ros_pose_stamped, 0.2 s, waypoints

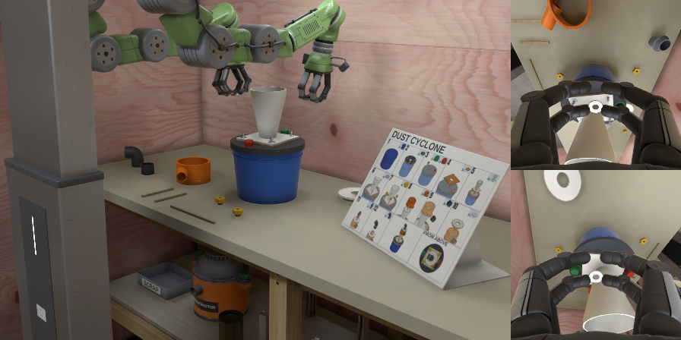R 654 -128 308, -8 15 -99, -96 -28 3, 11, tips 18 -14 131, 18 13 130, -18 15 131, -18 -16 131. L 603 164 298, -2 -18 -98, 100 -2 -1, 11, tips 18 13 131, 18 -13 131, -18 -15 131, -18 15 131. Base. Camera -728 -1314 594, 67 69 -27, 72 -70 0
right_pose: {position: {x: 0.6544, y: -0.1277, z: 0.3075}, orientation: {x: -0.796, y: 0.599, z: 0.077, w: 0.038}}
right_gripper: {position: 0.0110}
right_thumb: {thumb_x: 0.0184, thumb_y: -0.0138, thumb_z: 0.1309}
right_index: {index_x: 0.0184, index_y: 0.0132, index_z: 0.1304}
right_middle: {middle_x: -0.0184, middle_y: 0.0155, middle_z: 0.1312}
right_ring: {ring_x: -0.0184, ring_y: -0.0158, ring_z: 0.1314}
left_pose: {position: {x: 0.6033, y: 0.1643, z: 0.2976}, orientation: {x: 0.712, y: 0.696, z: -0.071, w: 0.059}}
left_gripper: {position: 0.0108}
left_thumb: {thumb_x: 0.0184, thumb_y: 0.0133, thumb_z: 0.1308}
left_index: {index_x: 0.0184, index_y: -0.0135, index_z: 0.1306}
left_middle: {middle_x: -0.0184, middle_y: -0.0153, middle_z: 0.1310}
left_ring: {ring_x: -0.0184, ring_y: 0.0153, ring_z: 0.1308}
base: {forward: 0.0000, left: 0.0000, turn_left: 0.000}

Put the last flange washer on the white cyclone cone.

right_pose: {position: {x: 0.6448, y: -0.1351, z: 0.3117}, orientation: {x: -0.796, y: 0.599, z: 0.077, w: 0.042}}
right_gripper: {position: 0.0111}
right_thumb: {thumb_x: 0.0184, thumb_y: -0.0137, thumb_z: 0.1309}
right_index: {index_x: 0.0184, index_y: 0.0139, index_z: 0.1306}
right_middle: {middle_x: -0.0184, middle_y: -0.0070, middle_z: 0.1167}
right_ring: {ring_x: -0.0184, ring_y: 0.0067, ring_z: 0.1169}
left_pose: {position: {x: 0.5947, y: 0.1565, z: 0.3038}, orientation: {x: 0.712, y: 0.696, z: -0.067, w: 0.058}}
left_gripper: {position: 0.0106}
left_index: {index_x: 0.0184, index_y: -0.0136, index_z: 0.1310}
left_middle: {middle_x: -0.0184, middle_y: 0.0119, middle_z: 0.1110}
left_ring: {ring_x: -0.0184, ring_y: -0.0116, ring_z: 0.1091}
base: {forward: -0.0024, left: -0.0017, turn_left: -0.002}
